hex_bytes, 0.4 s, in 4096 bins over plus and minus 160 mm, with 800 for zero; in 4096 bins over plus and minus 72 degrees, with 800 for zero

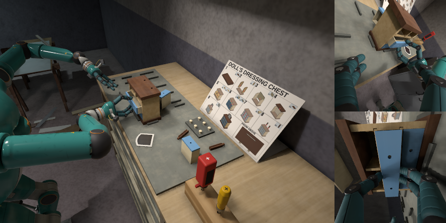R -188 593 866, 78 2 62, -2 100 -1, 32, tips 0 -24 145, 12 26 146, -12 25 146. L -315 564 991, 75 47 -47, -11 -61 -78, 110, tips 0 64 146, 12 -63 147, -12 -62 147. Base. Camera 689, 0 60 80, 100 0 0

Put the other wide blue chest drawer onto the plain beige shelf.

80F7FD84B800800800DD180079482A80085F82280085F822800800800800800800202800800800800800800800800800800800800
